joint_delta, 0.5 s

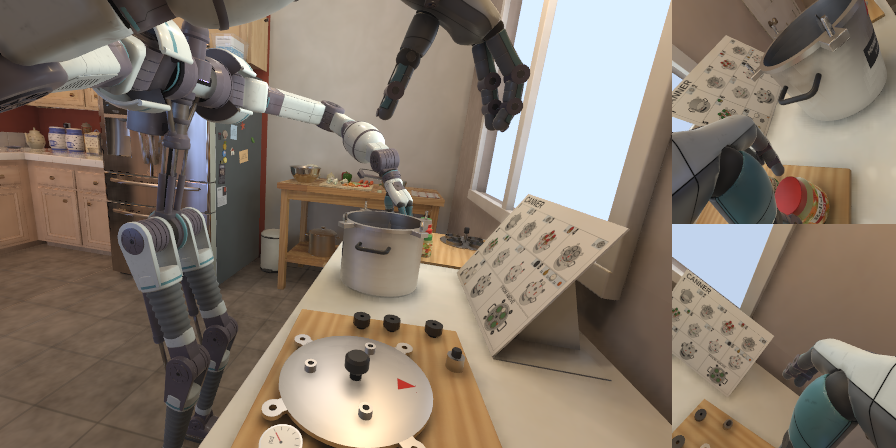R joints 68 64 -34 102 68 -85 20, 688 -436 1267, -1 0 -100, 99 12 -1, 119, tips 21 -14 152, 34 129 154, 9 130 155. L joints 94 57 -109 106 71 -32 0, 661 210 953, 13 10 -99, -57 82 0, 35, tips 21 -19 153, 21 -96 154, 9 -54 93. Torso joints 560. Base. Camera 646 -895 1213, -18 96 -24, 98 20 8

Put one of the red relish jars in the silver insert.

R498500499499500501500500t500500500m499500500 L490497499494493507503501t500500500m500500500 T501 B500500500
